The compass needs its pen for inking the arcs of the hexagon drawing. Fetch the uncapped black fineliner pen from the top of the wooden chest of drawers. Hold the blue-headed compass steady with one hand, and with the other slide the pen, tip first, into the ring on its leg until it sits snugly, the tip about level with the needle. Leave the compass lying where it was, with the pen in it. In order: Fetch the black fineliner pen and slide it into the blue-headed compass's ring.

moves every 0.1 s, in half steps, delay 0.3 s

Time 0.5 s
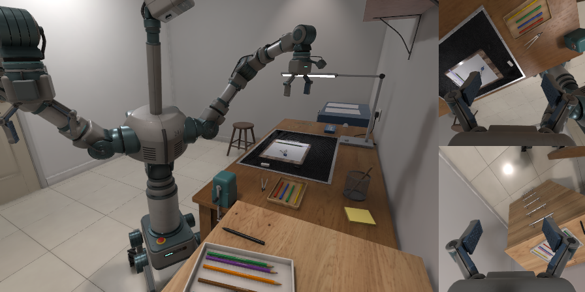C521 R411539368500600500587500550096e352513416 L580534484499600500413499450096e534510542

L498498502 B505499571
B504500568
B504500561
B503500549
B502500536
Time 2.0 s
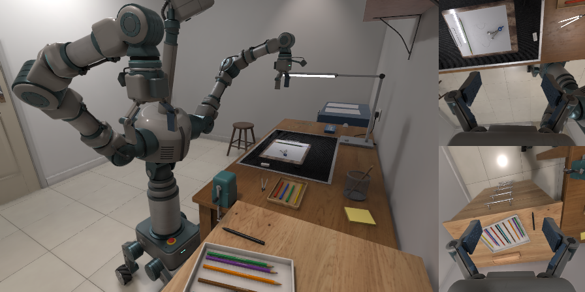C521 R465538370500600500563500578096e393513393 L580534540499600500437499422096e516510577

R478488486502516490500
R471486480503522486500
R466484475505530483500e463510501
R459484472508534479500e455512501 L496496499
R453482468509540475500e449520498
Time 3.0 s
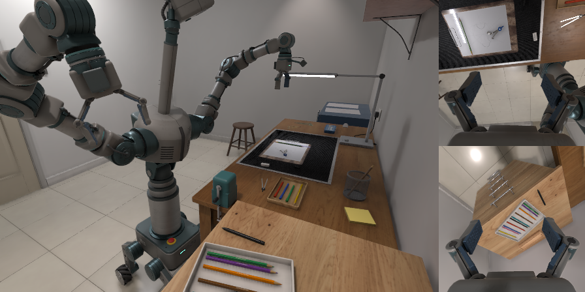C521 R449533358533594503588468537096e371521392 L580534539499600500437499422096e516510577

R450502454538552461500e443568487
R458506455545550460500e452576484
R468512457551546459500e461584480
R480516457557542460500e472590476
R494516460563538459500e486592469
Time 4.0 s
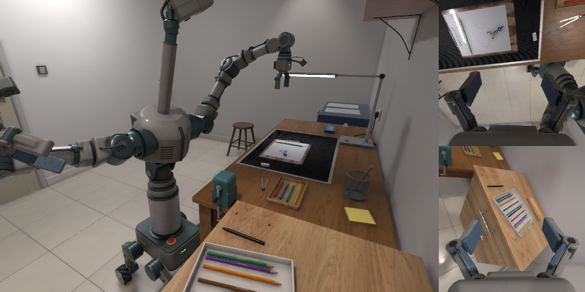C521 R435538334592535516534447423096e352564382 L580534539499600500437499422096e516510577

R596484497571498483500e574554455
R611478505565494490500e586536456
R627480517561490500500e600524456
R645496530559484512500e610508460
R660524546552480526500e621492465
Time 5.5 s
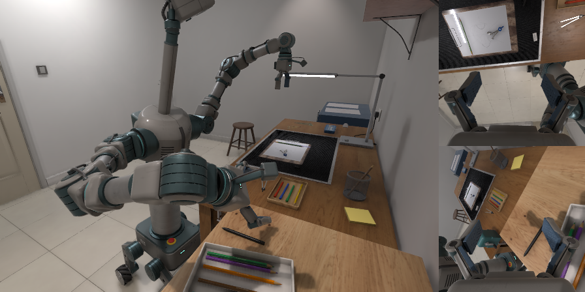C521 R525572358559560554508562422096e427565365 L580534539499600500437499422096e516510577

R503520505472512548500e569452544
R496506499472514541500e559456542
R491494494470514537500
R487486491471516531500e548458544
R486482489472516527500
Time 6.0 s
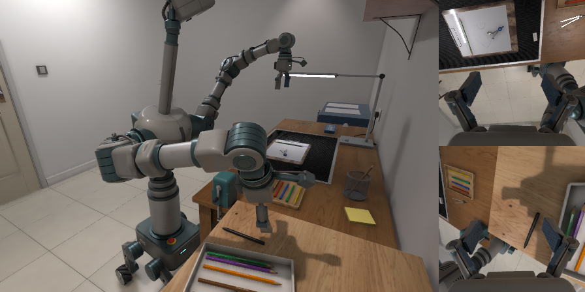C521 R529581361526591533475539411096e443551375 L581534539499600500437499422096e515510577

R486476487475514522500
R486472489478514518500
R485476493481512513500
R489482496486510509500
R491486496490506508500
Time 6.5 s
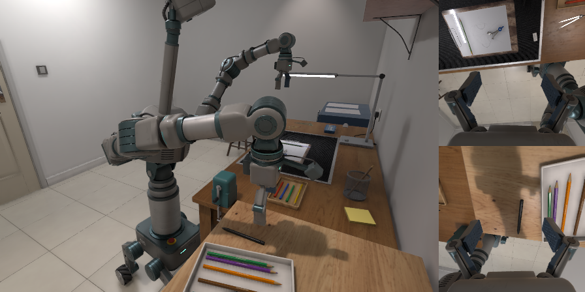C521 R527576358506599508456510411096e451542384 L580534540499600500437499422096e516510577

R493490496493504505500
hold
R496498501500500500500
hold
hold
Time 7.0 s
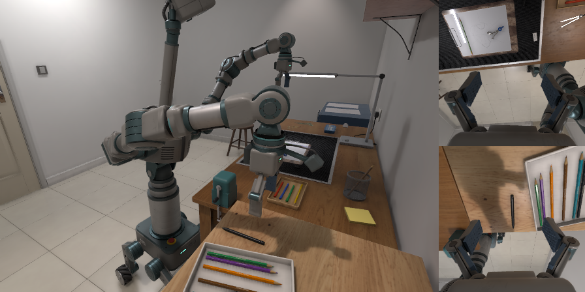C521 R525573357500600500451500413096e453540387 L580534540499600500437499422096e515510577

hold
hold
R493496503
R491496502
hold
hold
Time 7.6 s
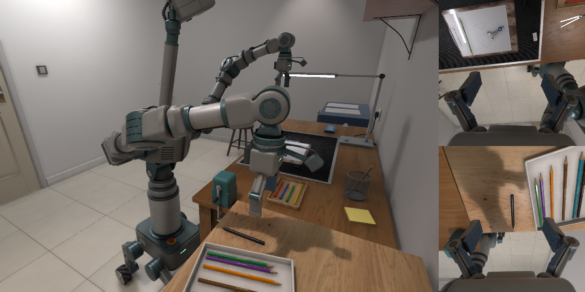C521 R525573357500600500451500413096e453540387 L580534540499600500437499422096e515510577

R494516501500500500460e500504498
R493540503500500500460
R494570501500500500460
R494588501500500498460
R494572499
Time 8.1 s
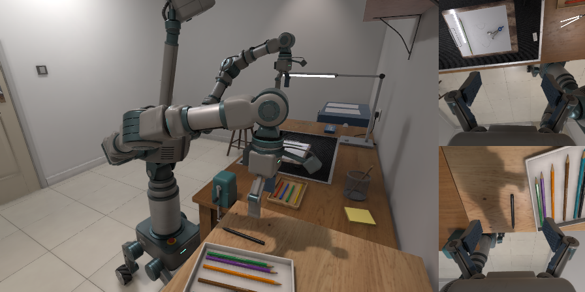C521 R525576357499600500451500413093e452539386 L580534540499600500437499422096e515510577

R496542501
R496516501
R496502501
hold
hold
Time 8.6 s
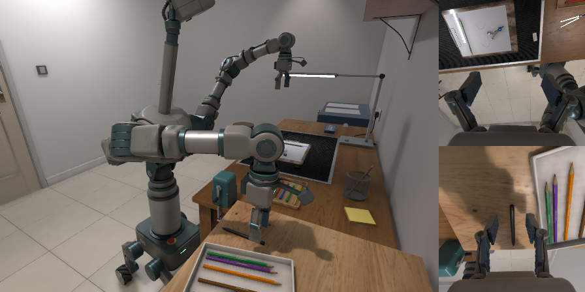C521 R524593357500600500451500413047e446545379 L580534540499600500437499422096e515510577

hold
hold
hold
R498496500
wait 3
R496506499500500500478
R496516501
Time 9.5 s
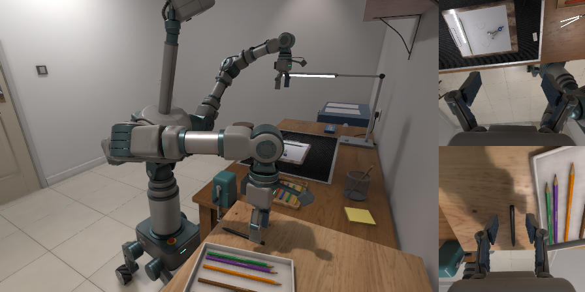C521 R524593357500600500451500413047e447545379 L580534540499600500437499422096e515510577

R496526501
R494530501502500500500
R494522499
R496512499500500500500
hold
hold
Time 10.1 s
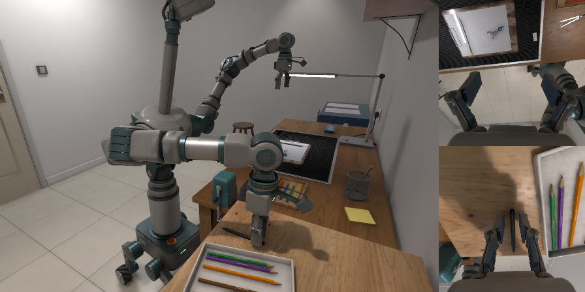C521 R524599357500600501451500413025e446548378 L580534540499600500437499422096e516510577

hold
R498504500500500500476
hold
hold
hold
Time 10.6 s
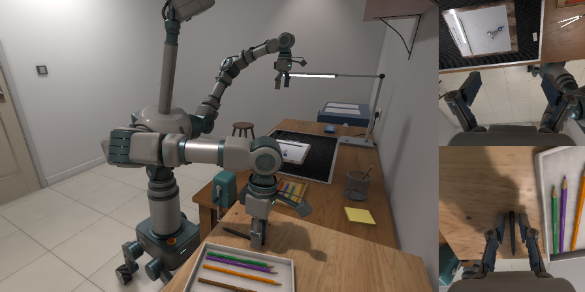C521 R524599357500600500451500413024e446548378 L580534540499600500437499422096e516510577

R494502499
hold
R496494499
R496478499
R496450499
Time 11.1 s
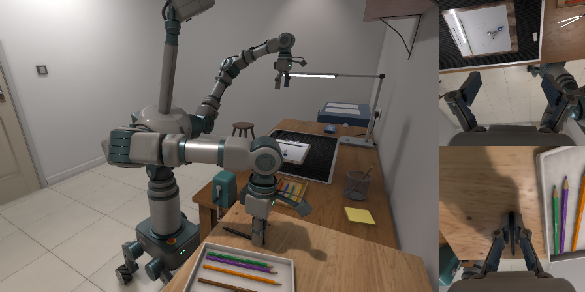C521 R524600358500600500451500413008e446548378 L580534540499600500437499422096e516510577

R496420501
R498416502
R498432502
R498460500
hold
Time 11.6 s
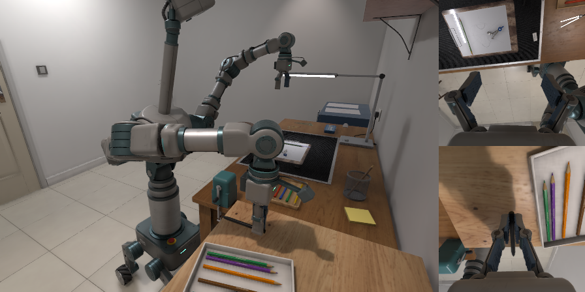C521 R524586357500600500451500413008e448543381 L580534540499600500437499422096e515510577

hold
R496498501
hold
hold
L497498504498500500500
L496502507496500499500
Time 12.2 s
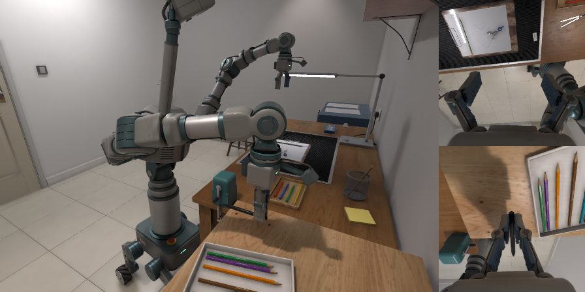C521 R524581357500600500451500413008e449542383 L580534540499600500437499422096e516510577

L497508516492502498500e499508514
L498512522490502498500e496510522
L499518524487504495500e494516529
L499524526485504495500e493522537
L499530528480506496500e492528543
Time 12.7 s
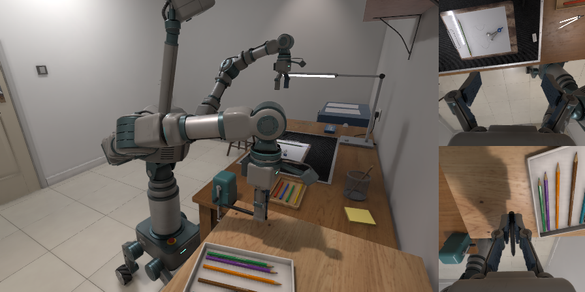C521 R524581357500600500451500413008e449542383 L581536542499600495437496423096e515511579

L499536526476508495500e493534547
L500542522474508495500e492542551
L499548514473510495500e494550552
R496498499 L497554504469512494500e496558552
L495558493467514493500e500566551
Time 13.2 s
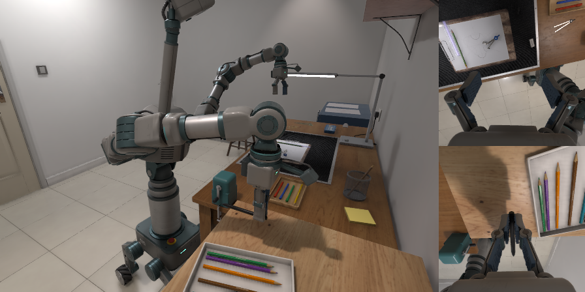C521 R524581357500600500451500413008e449541383 L581546550503597475432483428096e510521595

L494560478465518493500e505572548
L493560462463520493500e514580542
L492558446463522493500e524586535
L491558429462522495500e538594526
L488556414465524499500e555602511
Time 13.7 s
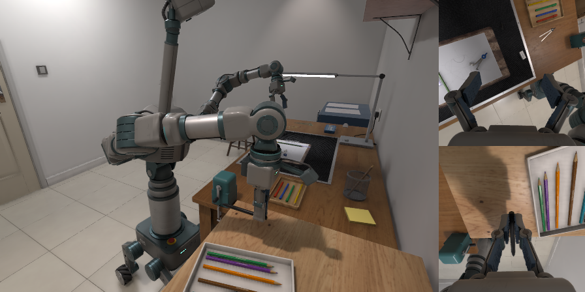C521 R524581357500600500451500413008e449542383 L581562546502583445422467447096e509539609

L487556402471528502500e575606492
L489552390478530506500e591602471
L488544386488530508500e601592451
L484538385496530507500
L481530380504530503500
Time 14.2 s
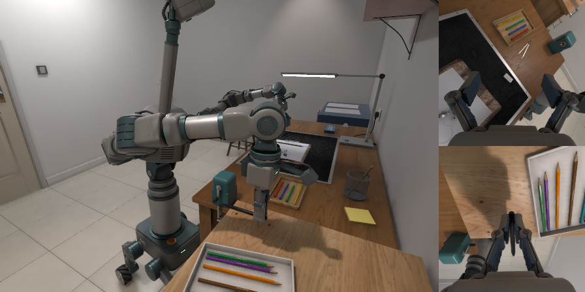C521 R524581357500600500451500413008e449542383 L579578523486564424413455479096e524565610

L475522379508530500500e597538403
L469512380513528496500e586518395
L462502382516528491500e577502389
L457500386519526487500e568492381
L456494392520524483500e556478381
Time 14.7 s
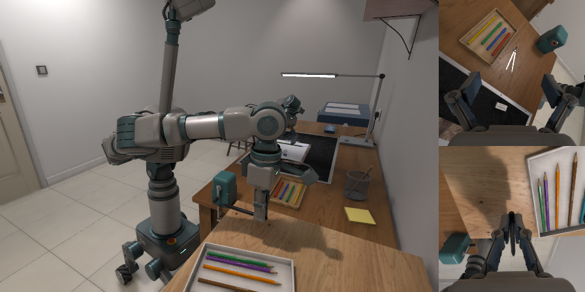C521 R524581357500600500451500413008e449542383 L573587491463566434412453502096e549578587

L452490401520522480500e543466386
L452486411521520478500e529456394
L453484419519518475500e520454396
L453482428518516473500e511452400
L457484437518512473500e503456411
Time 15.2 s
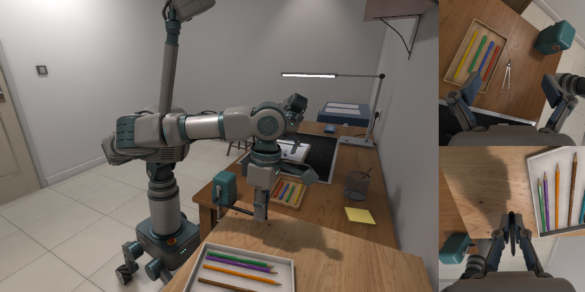C521 R524581357500600500451500413008e449541383 L562586463462582458407465514096e562571557

L462480446516510472500e496452416
L464482454513508474500e491456429
L469484461513506476500e488458437
L474484468510504480500e488464447
L478486475507504483500e486470455
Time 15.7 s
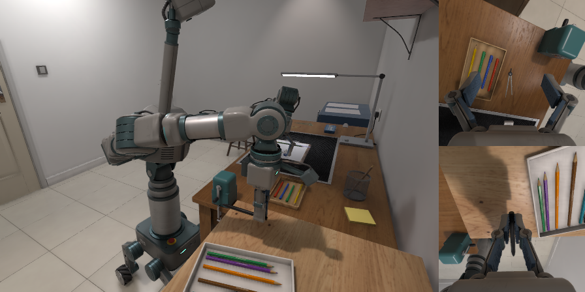C521 R524581357500600500451500413008e449541383 L551582446480595476403486522096e562558535

L483488480505504485500
L486492487504502489500
L491494494
L496496499500500498500
hold
